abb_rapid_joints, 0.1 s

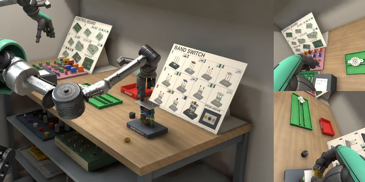R joints -36 68 71 83 101 -88 -51, 348 -617 974, -1 0 -100, 89 46 -1, 12, tips 17 34 124, 24 60 125, 6 62 125, -10 40 59, -21 39 54. L joints 121 13 -81 90 -105 95 -105, 506 -66 1128, 0 0 -100, -100 0 0, 96, tips 15 12 123, 21 -106 124, 4 -106 125, -13 -107 122, -28 -104 102. Torso joints 212. Base. Camera -989 -1151 1525, 87 36 -34, 39 -92 1
T_ROB_R: MoveAbsJ [-35.8,68.5,70.8,83.2,100.9,-88.5,-50.9], vmax, fine, tool0;
T_ROB_R: g_MoveTo 12.4;
T_ROB_R: Set_thumb [17.5,33.8,123.9];
T_ROB_R: Set_index [23.6,60.2,124.9];
T_ROB_R: Set_middle [6.1,62.3,124.9];
T_ROB_R: Set_ring [-9.8,39.8,59.1];
T_ROB_R: Set_little [-21.0,39.0,53.8];
T_ROB_L: MoveAbsJ [120.8,12.8,-81.0,89.9,-105.3,95.3,-104.8], vmax, fine, tool0;
T_ROB_L: g_MoveTo 96.0;
T_ROB_L: Set_thumb [15.0,12.0,123.1];
T_ROB_L: Set_index [21.1,-105.7,124.2];
T_ROB_L: Set_middle [3.9,-106.2,125.3];
T_ROB_L: Set_ring [-12.6,-106.9,121.5];
T_ROB_L: Set_little [-28.2,-104.4,102.2];
Set_torso [211.5];
Set_base [0.0,0.0,0.0];

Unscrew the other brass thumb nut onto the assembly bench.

T_ROB_R: MoveAbsJ [-34.8,71.0,69.1,79.1,104.0,-91.6,-58.3], vmax, fine, tool0;
T_ROB_R: g_MoveTo 0.0;
T_ROB_R: Set_thumb [18.5,33.8,123.9];
T_ROB_R: Set_index [23.6,61.2,124.9];
T_ROB_R: Set_middle [6.0,63.3,124.9];
T_ROB_R: Set_ring [-9.8,39.9,61.1];
T_ROB_R: Set_little [-21.0,39.0,54.8];
T_ROB_L: MoveAbsJ [120.9,12.9,-80.9,90.0,-105.2,95.4,-104.7], vmax, fine, tool0;
Set_base [0.1,-0.2,0.0];
